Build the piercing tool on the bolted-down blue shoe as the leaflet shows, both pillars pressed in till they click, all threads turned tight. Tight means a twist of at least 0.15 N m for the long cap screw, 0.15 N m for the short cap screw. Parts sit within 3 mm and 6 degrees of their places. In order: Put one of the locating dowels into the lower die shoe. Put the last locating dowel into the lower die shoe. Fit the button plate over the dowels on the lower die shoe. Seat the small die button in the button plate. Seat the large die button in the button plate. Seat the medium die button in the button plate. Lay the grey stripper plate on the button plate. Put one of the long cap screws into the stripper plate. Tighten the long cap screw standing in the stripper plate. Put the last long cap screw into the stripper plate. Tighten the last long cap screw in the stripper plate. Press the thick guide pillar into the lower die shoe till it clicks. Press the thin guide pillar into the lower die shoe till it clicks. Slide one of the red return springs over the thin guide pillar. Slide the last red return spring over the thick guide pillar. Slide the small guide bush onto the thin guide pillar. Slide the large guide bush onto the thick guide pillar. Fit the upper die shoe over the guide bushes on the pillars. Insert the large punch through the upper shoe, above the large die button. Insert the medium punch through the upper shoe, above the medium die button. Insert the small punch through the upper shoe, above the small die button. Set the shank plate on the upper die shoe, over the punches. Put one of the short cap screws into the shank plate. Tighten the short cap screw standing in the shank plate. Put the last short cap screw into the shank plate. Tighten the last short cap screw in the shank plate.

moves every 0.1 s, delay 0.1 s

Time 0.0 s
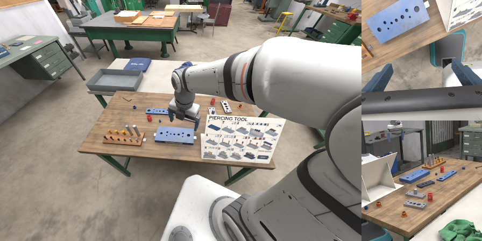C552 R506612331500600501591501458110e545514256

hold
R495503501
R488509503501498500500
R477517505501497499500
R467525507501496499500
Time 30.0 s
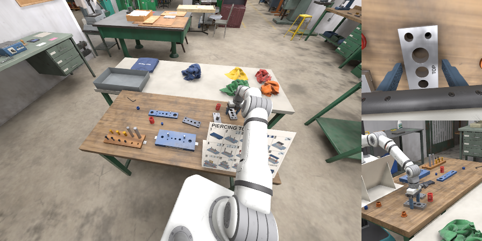C552 R610690417500600500600500501064e583593337

R500500500500500500460
R500499500500500500490
R500499500500500500490
R500499500500500500490
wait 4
R500489499
R499478499500501500500
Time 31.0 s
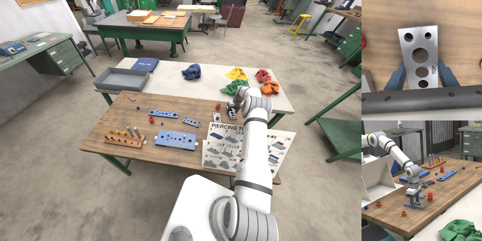C552 R610690416500600500600500501056e583592336

R496462499501506500500
R489451495501512500500
R477452491500516499500
R465462486500518499500
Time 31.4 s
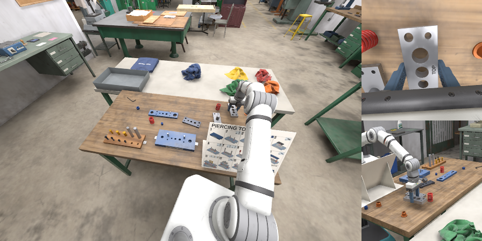C552 R607675415500600500599500488056e579578333

R457476483500519500500
R454486481500520500500
R452493480499520500500
R451496480500519500500
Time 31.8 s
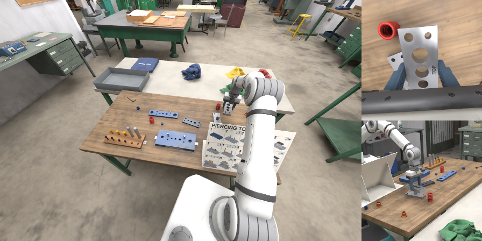C552 R588668408501600500592500460056e569563328

R451498480500519500500
R452498480500519500500
R451498481500519500500
R451497481500519500500
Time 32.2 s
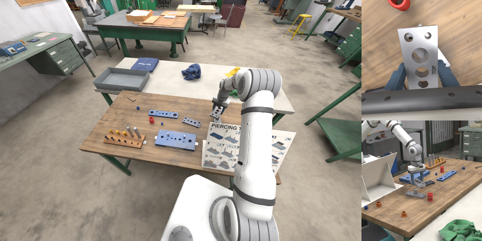C552 R568668400501600500577500436056e558554324

R452497480500519500500
R452497480500519500500
R452498480500519500500
R452498480500520500500
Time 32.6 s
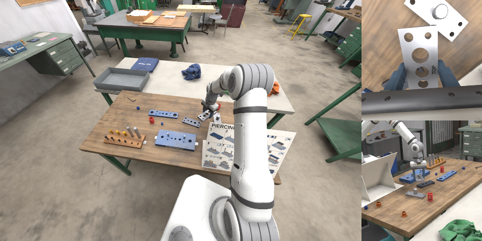C552 R547669392501600500555500417056e547549320

R452498480500520500500
R452498480500519500500
R452498480500519500500
R452497480500519501500
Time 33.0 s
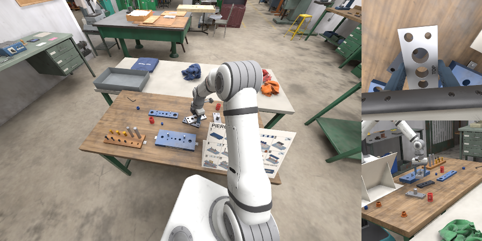C552 R526670383501600500529500404056e536547316

R452497481500519501500
R452498481500519500500
R453499482500519500500
R457498483500517500500
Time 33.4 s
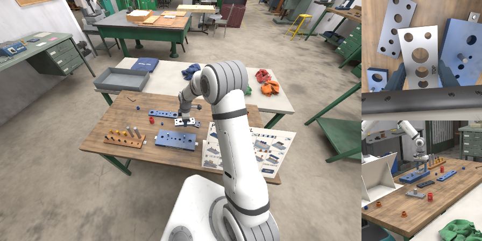C552 R505670375500600500500500400056e525546313

R469498486500513500500
R481497491500508500500
R491497496500504500500
hold
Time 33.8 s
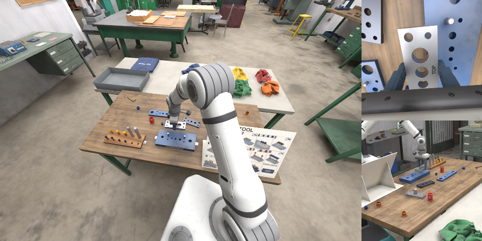C552 R493670370500600500483500401056e520546311

hold
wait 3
R501496499
hold
hold
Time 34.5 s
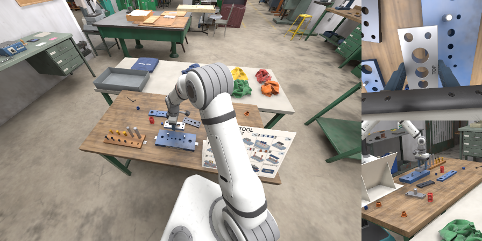C552 R493670370500600500483500401056e520546311

hold
R501497491
R502497482
R504497471500500501500
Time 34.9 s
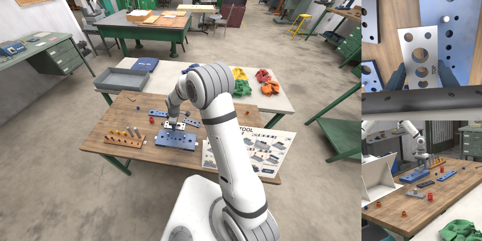C552 R493671367500600500483500401056e520544309

R504497466
R504499468
R503501476
R502504486
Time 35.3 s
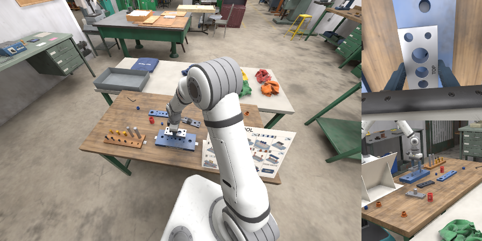C552 R495672355499600500483500401056e521539304

R502505492
hold
R500498499
hold
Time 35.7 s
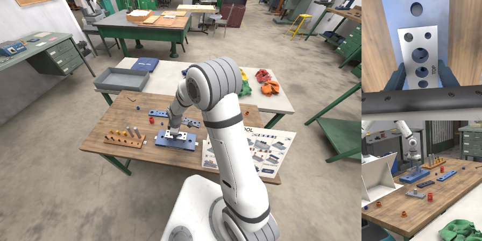C552 R495674352500600500483500401056e520540304

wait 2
R501499499
R501501499
R500503500
R500503500500500500500
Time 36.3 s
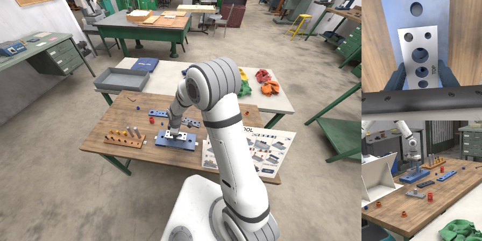C552 R495675352499600500483500401056e520540305

R500505500
R500506499
R500505499
R500507499
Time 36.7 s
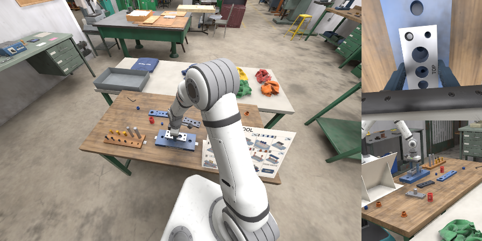C552 R495676353498600501483501401056e519541306

R500497500499500500500
hold
R500497500
hold
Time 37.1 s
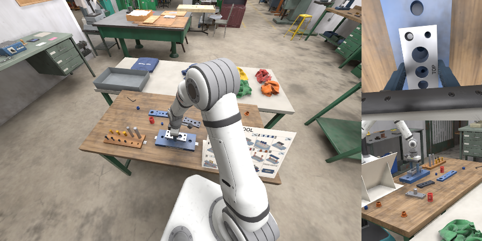C552 R495676353498600500483500401056e520541305

hold
hold
R500498499500500499500
R500500499
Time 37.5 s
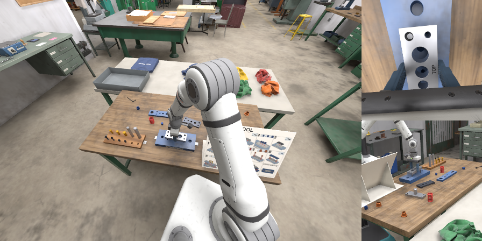C552 R495676353499600501483500401056e520541305

R500503499
R500505499
R500497500500500500500
R500497500499500500500
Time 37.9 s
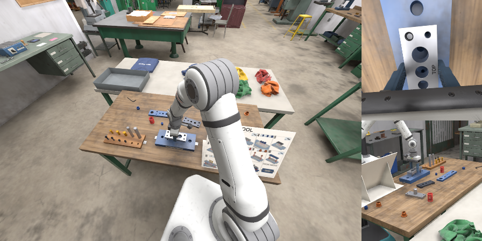C552 R495676353499600501483501402056e520541305

hold
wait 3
R500497499
R500499499
R500502499
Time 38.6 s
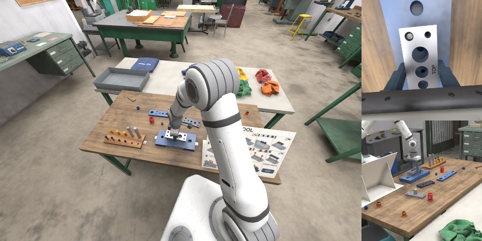C552 R495676353499600501483501402056e520541305

R500504499
R500506499
R500497500
hold
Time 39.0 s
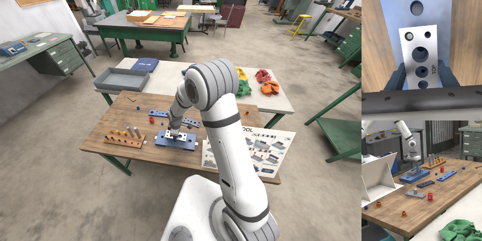C552 R495676353499600502483502402056e519541306

hold
hold
hold
hold
R500496499499500498500
